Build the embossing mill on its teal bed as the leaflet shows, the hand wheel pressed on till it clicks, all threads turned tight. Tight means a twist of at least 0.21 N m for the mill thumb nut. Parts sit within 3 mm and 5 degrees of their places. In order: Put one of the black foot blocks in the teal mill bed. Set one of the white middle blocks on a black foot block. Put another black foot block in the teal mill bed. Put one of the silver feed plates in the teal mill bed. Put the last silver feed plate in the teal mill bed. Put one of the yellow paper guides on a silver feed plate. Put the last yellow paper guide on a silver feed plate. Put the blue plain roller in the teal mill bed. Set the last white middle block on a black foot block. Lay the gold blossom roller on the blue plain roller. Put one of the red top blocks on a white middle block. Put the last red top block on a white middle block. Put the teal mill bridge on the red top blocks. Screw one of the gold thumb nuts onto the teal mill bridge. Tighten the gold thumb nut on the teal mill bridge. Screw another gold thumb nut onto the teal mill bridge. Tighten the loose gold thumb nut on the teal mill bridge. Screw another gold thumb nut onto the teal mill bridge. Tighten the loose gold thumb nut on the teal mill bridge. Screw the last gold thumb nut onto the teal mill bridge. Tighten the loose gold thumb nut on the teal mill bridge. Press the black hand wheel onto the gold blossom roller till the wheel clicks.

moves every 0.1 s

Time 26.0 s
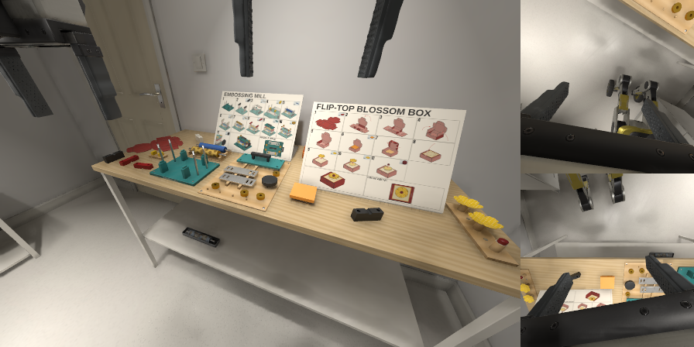C531 R514500303500600500401500515110e563466255 L435513317500600500599500486110e399480258 E508531

hold
E492502
E471506
E440513
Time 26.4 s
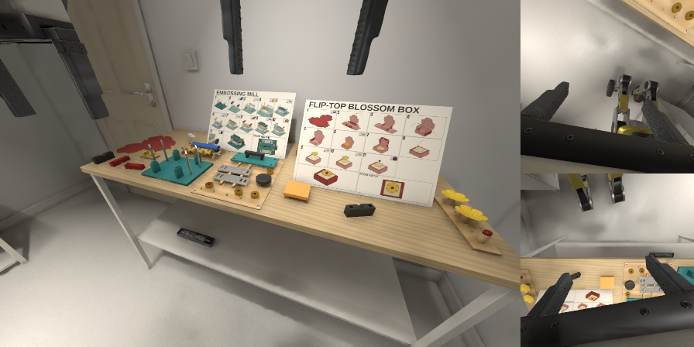C531 R509499304500600500400500509110e561466259 L430513312500600500600500492110e397480252 E505532

E407520
E378527
E358531
E348533
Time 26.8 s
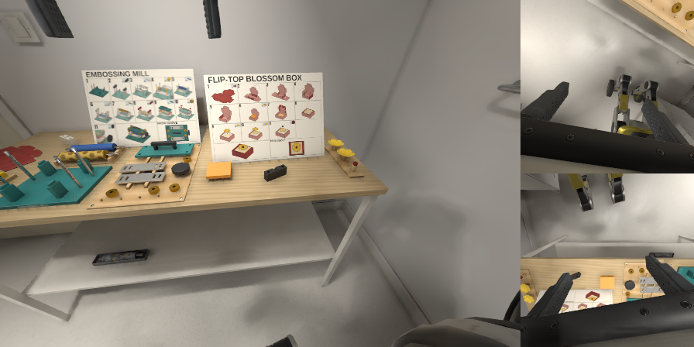C538 R471497299500600500409500458110e538464286 L398510267500600500591500542110e400477198 E475538

E350533
E362530
E385525
E416518
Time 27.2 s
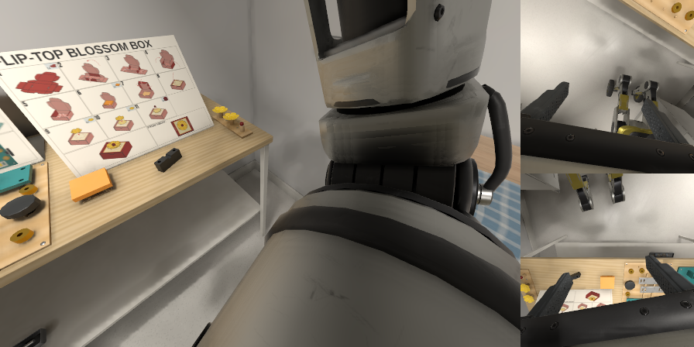C545 R438495272500600500447500415110e502461298 L395508206500600500553500585110e433475149 E442546

hold
hold
hold
hold
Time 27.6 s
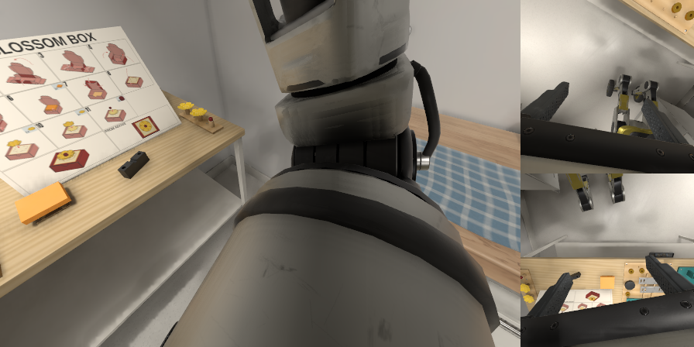C547 R434494265500600500457500410110e494461298 L398508194500600500543500590110e443474142 E435547

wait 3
R500499500 L500499500
R500495500e500495500 L500495500e500495500
R500488500e500487500 L500487500e500487500
R500480500e500481500 L500480500e500480500
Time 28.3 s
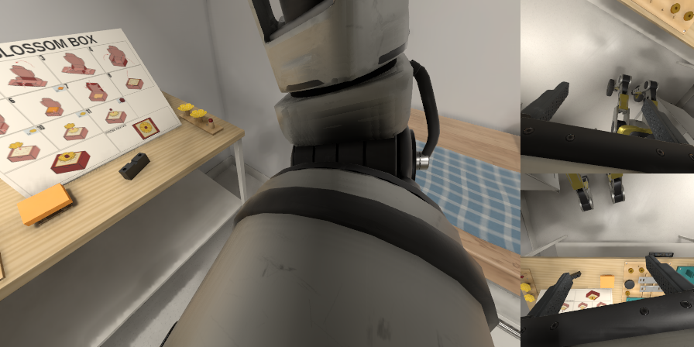C547 R434494265500600500457500410110e494461298 L398507194501600500543500590110e444474142 E435547

R500474500e499479499 L500475500e500477501
R500474500e499479498 L500474500e500477502
R500477500e500479499 L500477500e500479501
R500480500e500479500 L500480500e500480500
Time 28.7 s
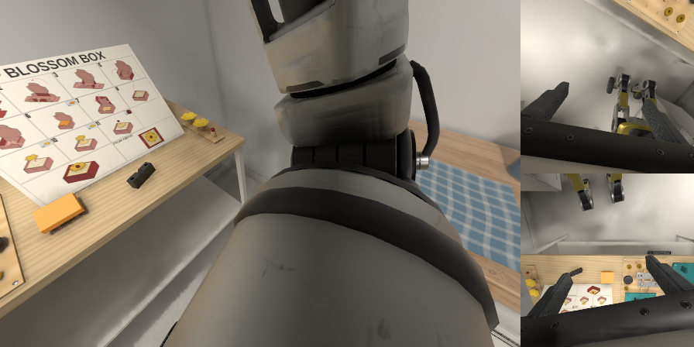C547 R434492265500600500457500410110e494461298 L398506194501600500543500590110e444474143 E435547

R500480500e500479500 L500480500e500479500
R500481500e500479501 L500481500e500480499
R500486500e501479503 L500486500e500481497
L500494500
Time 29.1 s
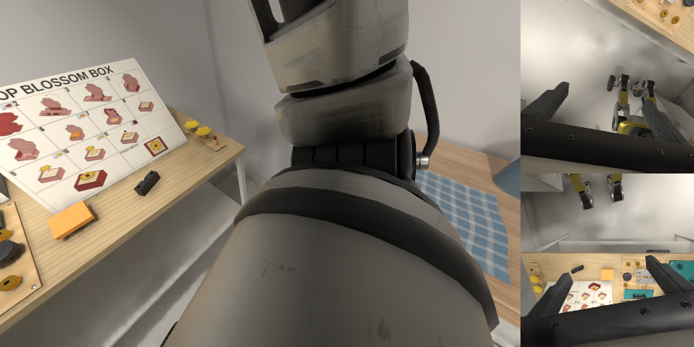C547 R434494265500600500457500410110e494461298 L398507194500600500543500590110e444474142 E435547

hold
R500500500
hold
hold
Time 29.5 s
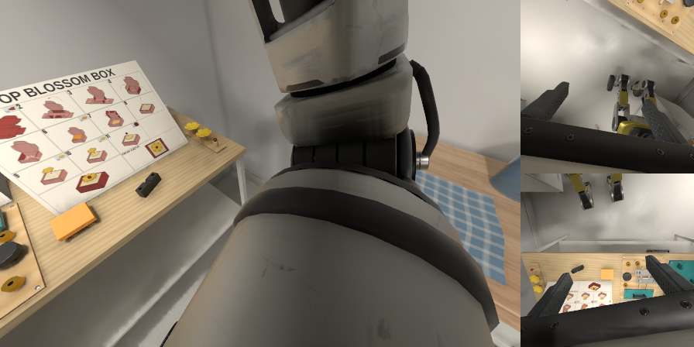C547 R434494265500600500457500410110e494461298 L398508194500600500543500590110e444474142 E435547

hold
L500500499
L500500496500499500500
L499500493500498501500
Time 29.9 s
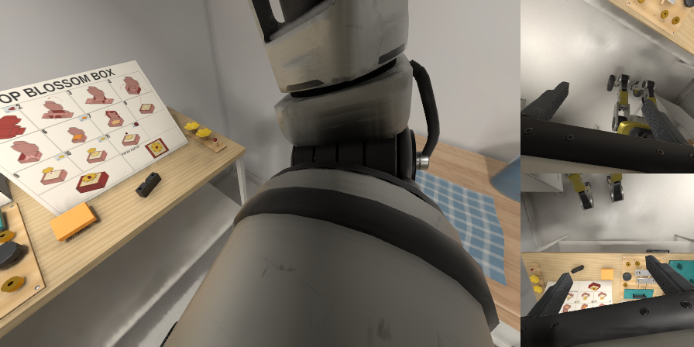C547 R434494265500600500457500410110e494461298 L398508193500600500542500591110e444475142 E435547

L499500489501496501500
L499500485501495501500e508502491
L500500482501494501500e511502490
L500501479501494501500e511505488
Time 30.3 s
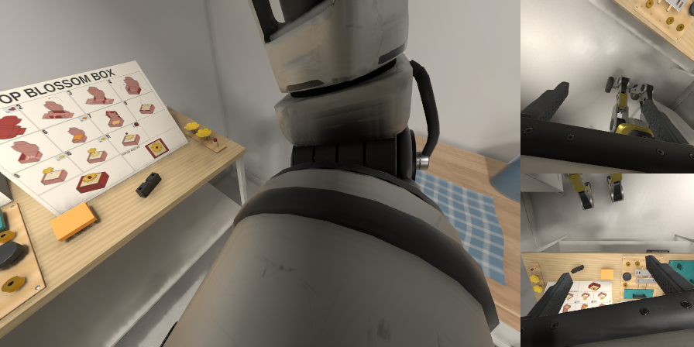C547 R434494265500600500457500410110e494461298 L398508186499600502535499594110e447476138 E435547

L500503476502493501500e511508486
L501505474502492501500e513509484
L502506473503491500500e513511483
L502508472503491500500e513513482
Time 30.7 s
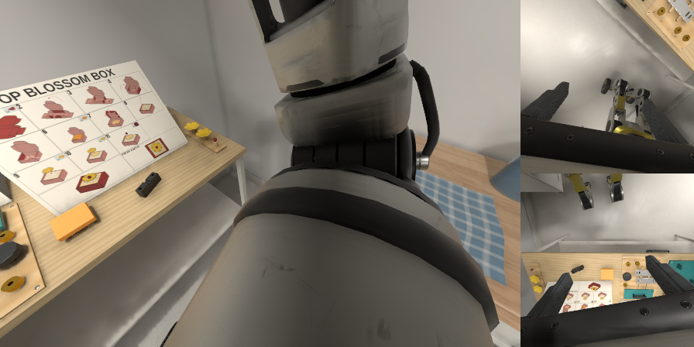C547 R434494265500600500457500410110e494461298 L398510175497600506523495597110e452480131 E435547

L502511471503491500500e513516481
L503514472504492499500e513518481
L504517474505492499500e512520482
L505520477505493498500e510523482
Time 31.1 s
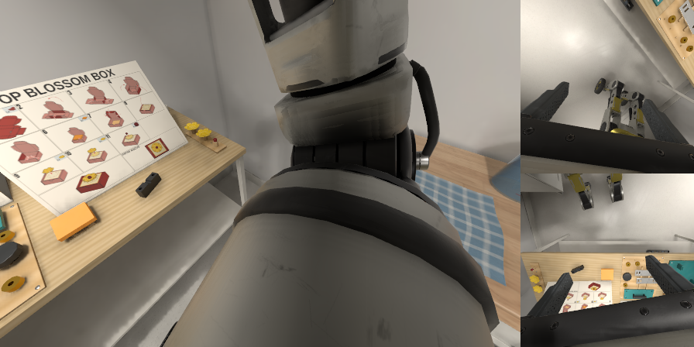C547 R434494265500600500457500410110e494461298 L400517163497599512511488599110e458488122 E435547

L504523480505494497500e508526483
L504525484505495497500e505527485
L503526488505496497500e503527487
L503527494505497497500e500529488
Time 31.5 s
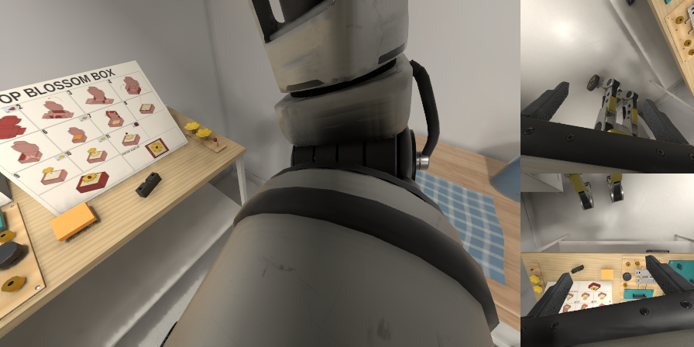C547 R434494265500600500457500410110e494461298 L401528157500598520504480598110e460500115 E435547

L502528499505499496500e497530490
L502528504505501496500e494529493
L501527508504502497500e492528495
L500525513503504497500e486527498
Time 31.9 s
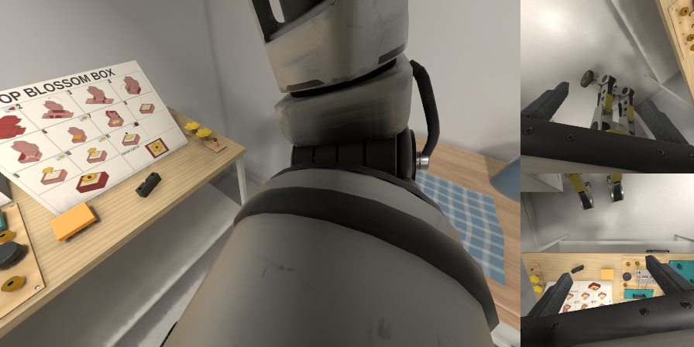C547 R434494265500600500457500410110e494461298 L402540159506596527504473596110e458513112 E435547

L499523517502505497500e484524500
L499521520501506498500e483521502
L499518522501506499500e481518504
L499515522500507500500e480516505
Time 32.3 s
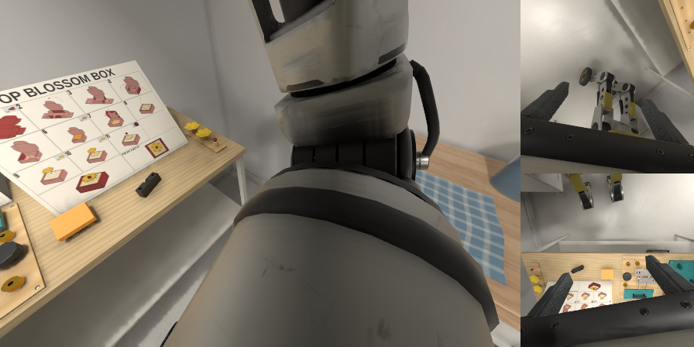C547 R434494265500600500457500410110e494461298 L402548168511595528512471595110e451522113 E435547

L499513523499508500500e480511506
L500511523497508501500e480507507
L500508522496508502500e481504508
L500506520496507502500
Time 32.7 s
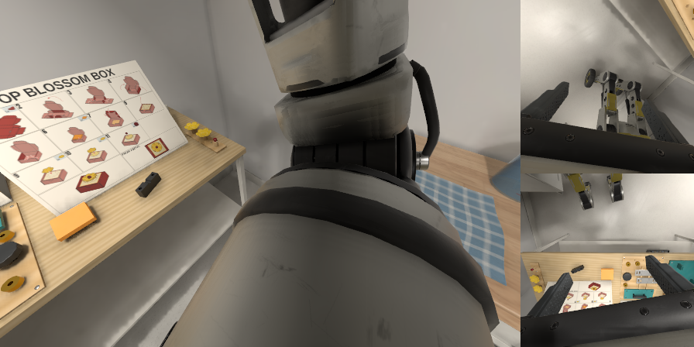C547 R434494265500600500457500410110e494461298 L401552178512597522524476594110e442526116 E435547

L500504518496507503500
L500503516495507503500e484499510
Re500498501 L500501514495506503500e487493508
L500501512495506504500e489492508
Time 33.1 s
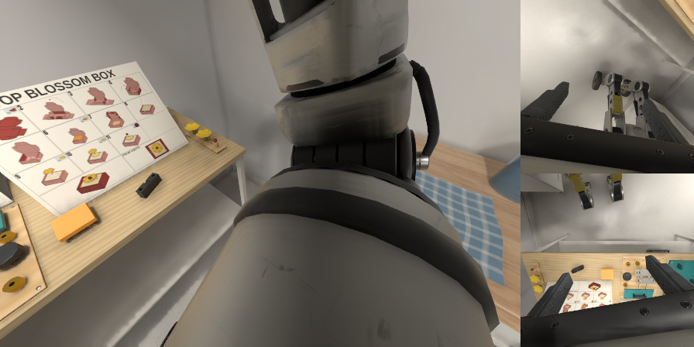C547 R434495265500600500457500410110e494461298 L401554184510598515533483593110e436526120 E435547

L500499511494506505500e490491508
L500499509494504504500e491490508
L500499506495503503500e493491506
L499499504496503503500e494492506
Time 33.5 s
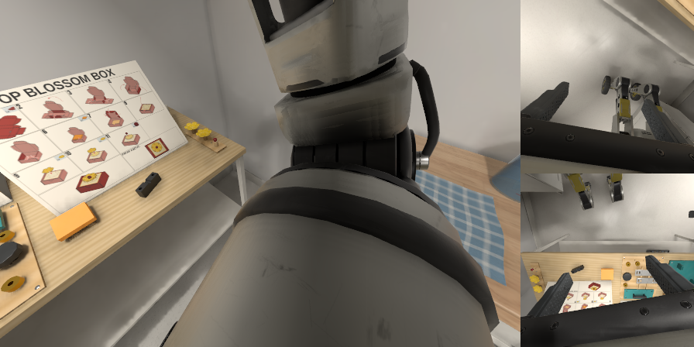C547 R434494265500600500457500410110e494461298 L401553187504600505540493591110e431521123 E435547

L500499503496503503500e496493504
L500499503497502503500
L500499502497501502500
L499499501498501501500
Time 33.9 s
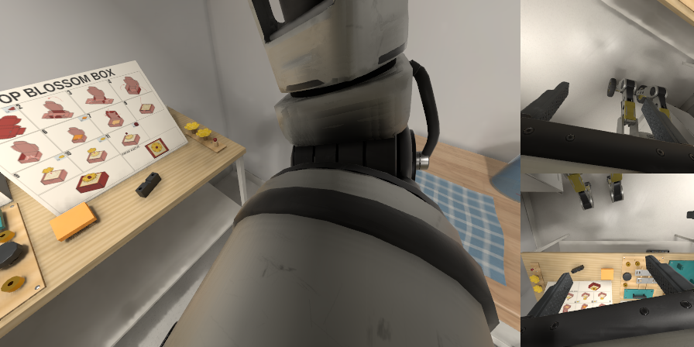C547 R434494265500600500457500410110e494461298 L401553188501600500543499590110e430519125 E435547

hold
L500500500
hold
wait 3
Re494504507
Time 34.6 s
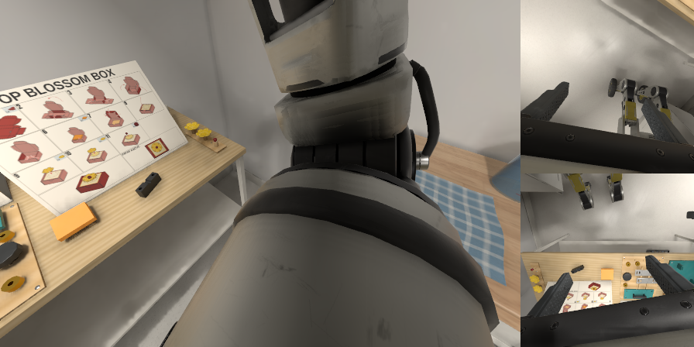C547 R434494265500600500457500410110e494461298 L401553189500600500543500590110e429519125 E435547

Re490507511
hold
hold
hold
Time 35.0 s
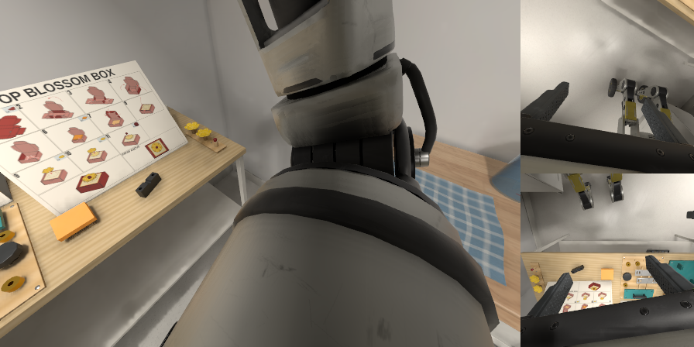C547 R434494265500600500457500410110e492463301 L401553189500600500543499590110e429519125 E435547

B501500497
B504500488
B508500474
L499500502 B512500460
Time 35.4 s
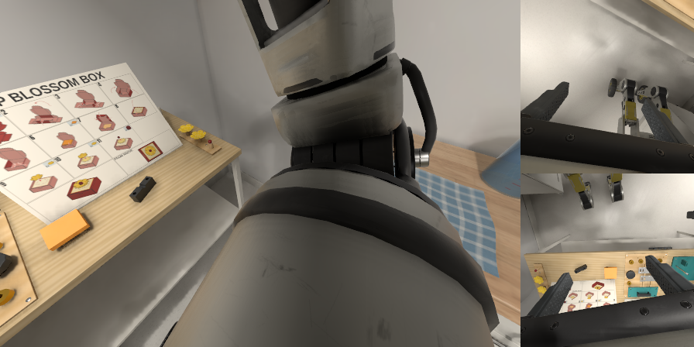C547 R434494265500600500457500410110e491463301 L401553189500600500543499590110e432519124 E435547

B516499448
R500500502 B520499438
B522499431
B523498427
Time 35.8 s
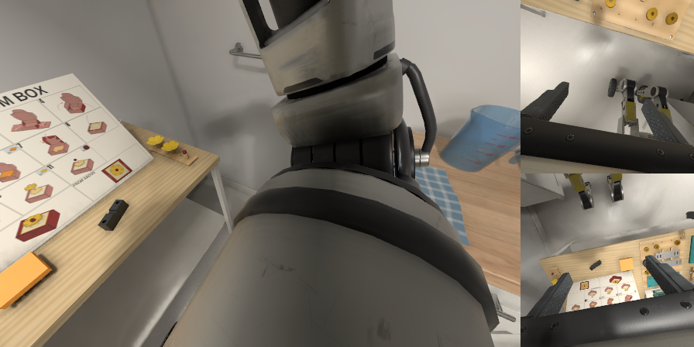C547 R434494265500600500457500410110e491463300 L401553189501600500543499590110e433519123 E435547

B523498426
L500500501 B522498429
B520499435
B517499443
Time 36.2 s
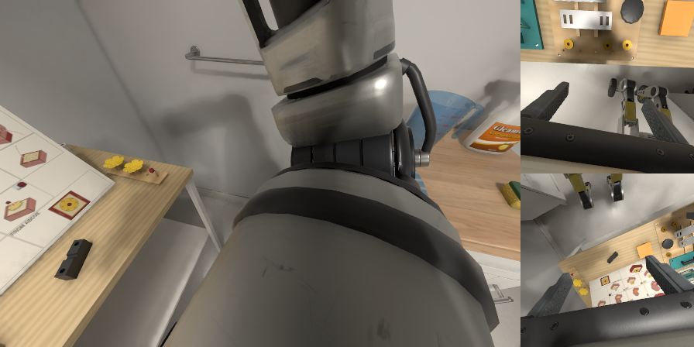C547 R434494265500600500457500410110e491463301 L401553189501600500543500590110e432518123 E435547

B514499453
L501499499 B510500466
R500500499 B506500480
L501500498500500501500 B505500493
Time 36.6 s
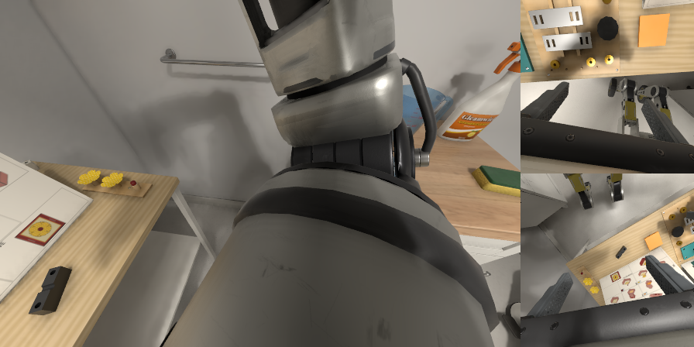C547 R434494265500600500457500410110e492463301 L401553189501600500543500590110e430518125 E435547

B514500499
B529500500
R497501501 B543500498
B549500498
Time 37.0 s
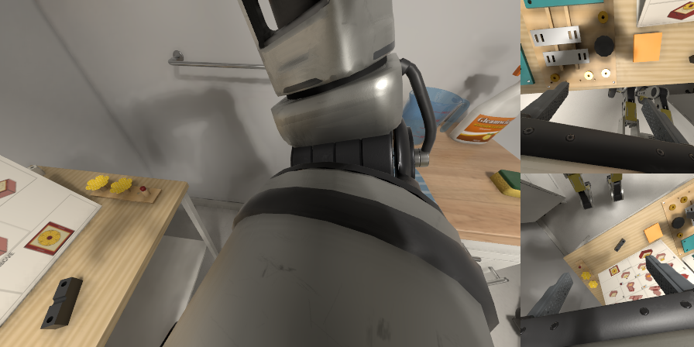C547 R434494265500600500457500410110e494463300 L401553189500600500543500590110e432519124 E435547

B547500498
B535500498
B518500499
hold
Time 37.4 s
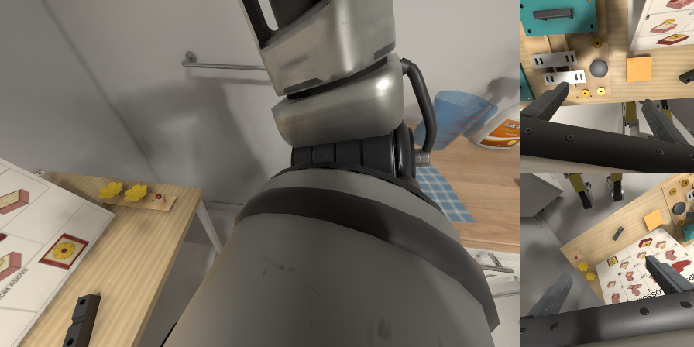C547 R434494265500600500457500410110e493463301 L401553189500600500543500590110e430519125 E435547

hold
hold
hold
hold
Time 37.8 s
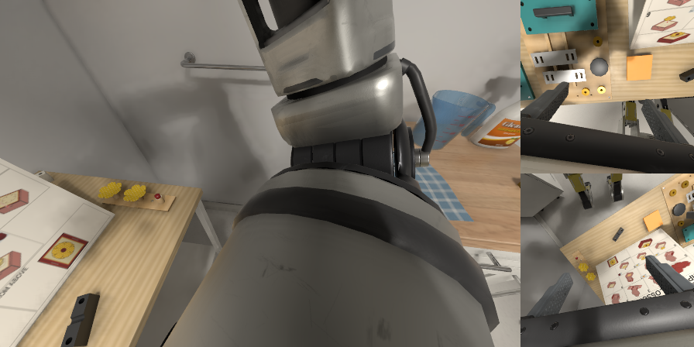C547 R434494265500600500457500410110e492463301 L401553189500600500543500590110e429519125 E435547

hold
R506503512500501501500 L503506511500504500460
R512506524501502502500 L506512523500508500460
R517508535501503503500 L509516533500511500460
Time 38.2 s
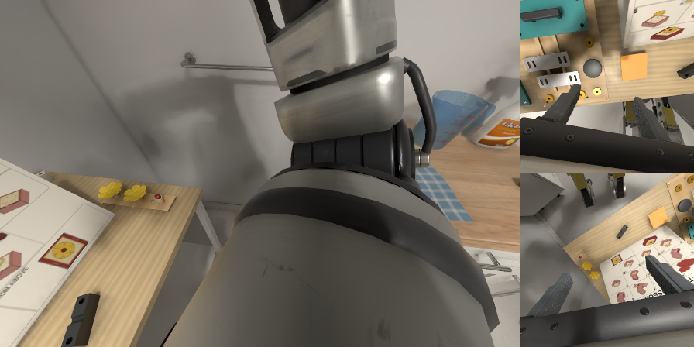C547 R438496272498600501455500411110e496463306 L403556195500600500550500587070e427518127 E435547

R519509540501504503500e530502532 L510518537500513500461
R521511543502504503500e533504532 L511521540500514500500
R522511545502504503500e533508532 L512522543500515500500
R522511547502504503500e533512532 L512523544501515500500
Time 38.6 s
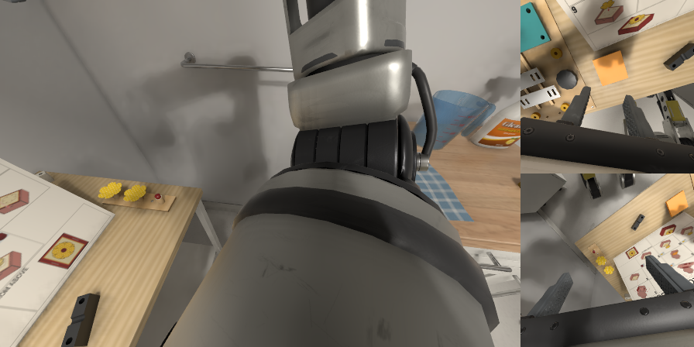C547 R447501290493600503450499413110e509465321 L408565213500600499567500574038e417514139 E435547

R523511547502504502500 L511523544501515500500
R523511546502504502500e527523535 L511523543500515500500
R523511546502505503500 L511523543500515500500
R522512547502505503500 L511523543501515500500e483503544
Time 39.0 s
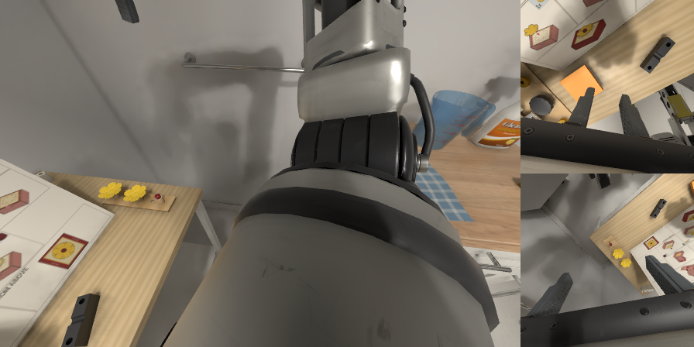C547 R457506310489599506444499417110e522474335 L413576231500600499582500557038e407514157 E435547

R523511546503504503500 L511523541501514500500e487503545
R523511546503504503500e524534525 L511522538501513500500
R523511546503504503500 L510520535500512500500
R522512547502504502500 L508518531500511500500
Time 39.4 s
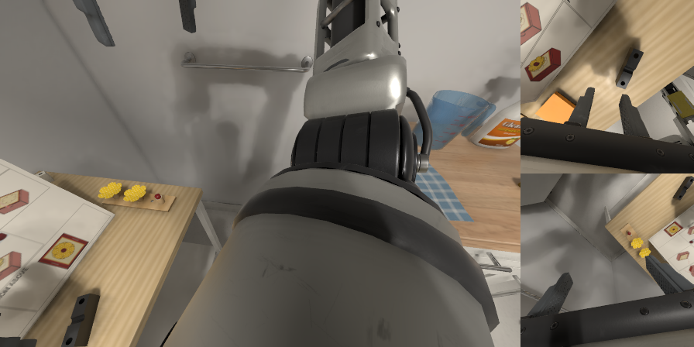C547 R467511330485598511440499420110e534488345 L418585247500600499591500540038e402516176 E435547

R522511546502504502500 L506516526501509500500
R521510543503504502500 L505515521501507501500
R520509539503504502500 L504513515500505501500
R518508535503504502500 L502507508500503500500
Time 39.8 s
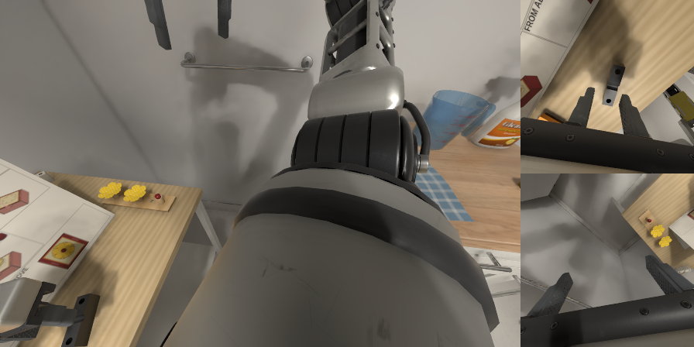C547 R476515348482597515435499424110e542502351 L420591256500600499595500531038e402520187 E435547

R514507529502503502500e515516501
R508504517 L500500500
hold
hold
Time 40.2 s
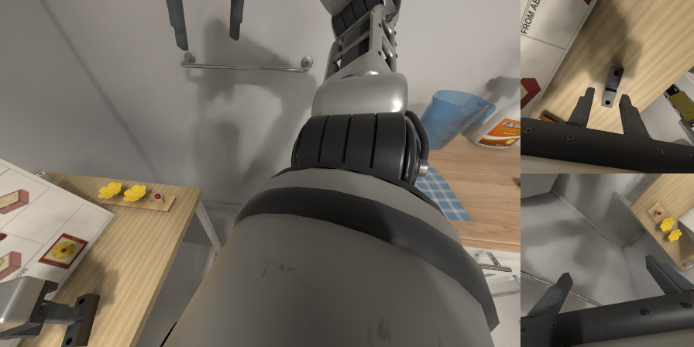C547 R479517355481597516434499425110e546507351 L420591256500600500595500531038e402521188 E435547

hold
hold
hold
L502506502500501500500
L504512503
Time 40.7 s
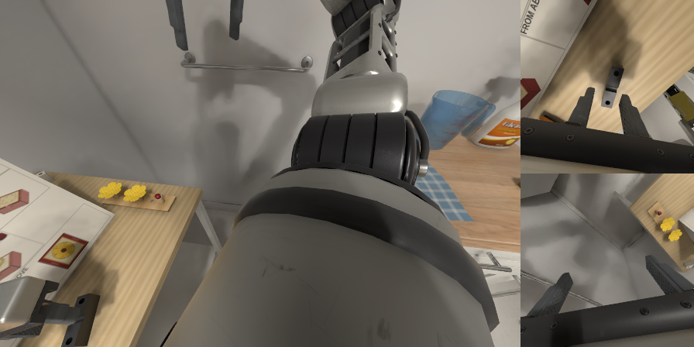C547 R479517355481597516434500425110e546507351 L420592256500600500595500530038e402521188 E435547

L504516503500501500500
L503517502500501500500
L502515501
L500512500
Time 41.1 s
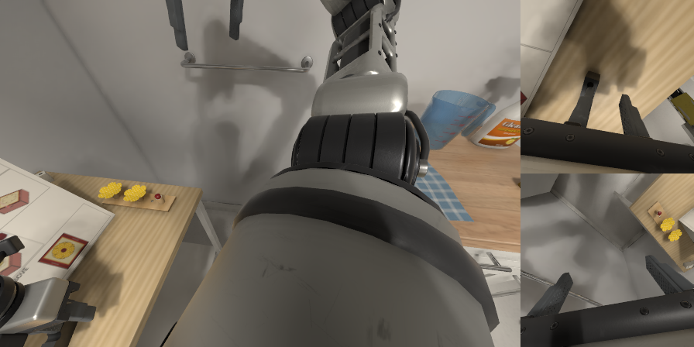C547 R479517355481597516434500425110e546507351 L421598257500600500596500529038e401524190 E435547

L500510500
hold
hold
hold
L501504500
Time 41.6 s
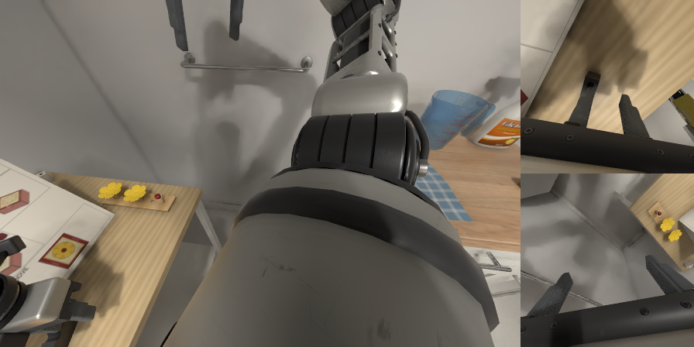C547 R479517355481597516434500425110e546507351 L421598257498600500596502529038e401524191 E435547

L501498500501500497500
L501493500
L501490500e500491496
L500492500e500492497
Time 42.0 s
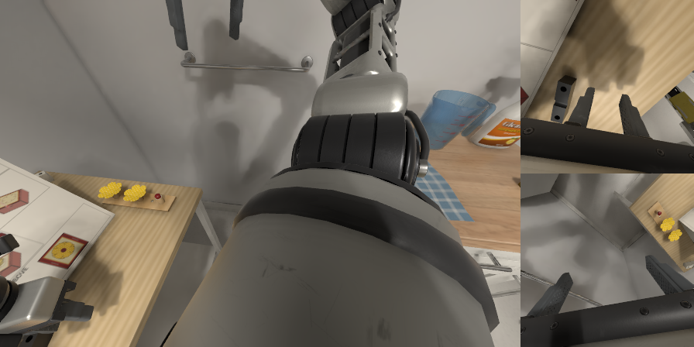C547 R479516355481597516434500425110e546506351 L422595257501600500596499529038e402523189 E435547

hold
hold
hold
L490496490500503500500
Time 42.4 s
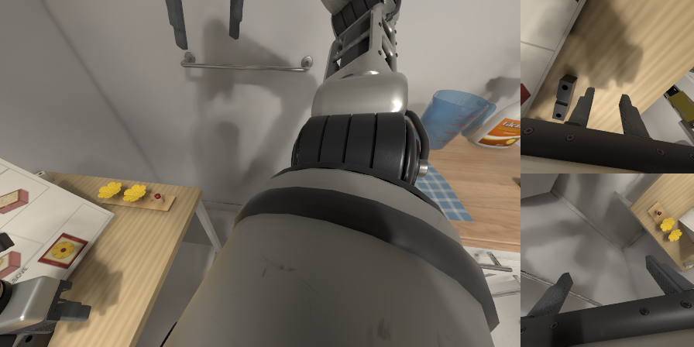C547 R479516355481597516434500425110e546506351 L421594257501600500596499529038e402522189 E435547

L480493481500506500500
L475492477500507501500
L475493477500506501500
L479497480499505501500
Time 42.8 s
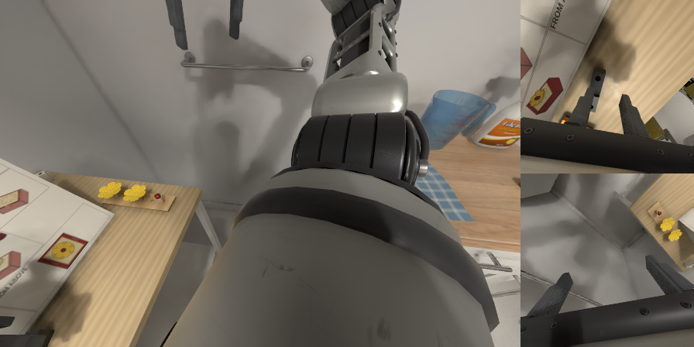C547 R479516355481597516434500425110e546506351 L411591247500600501598500520038e402521178 E435547

L485502485499504500500
L492504492
L497502498500501500500
hold
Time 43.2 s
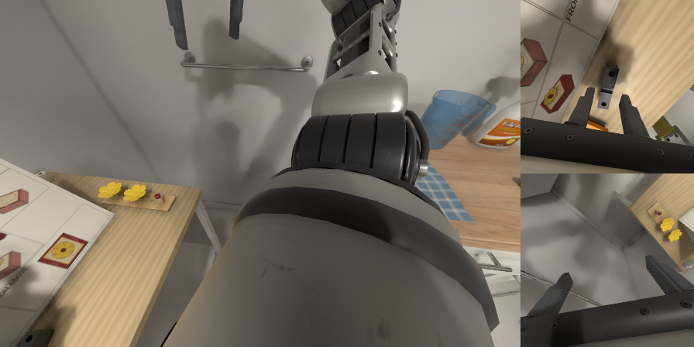C547 R479516355481597516434500425110e546506351 L408592244500600500599500516038e402522174 E435547

hold
L500509500
L500517500500499501500
L500520500e499506504
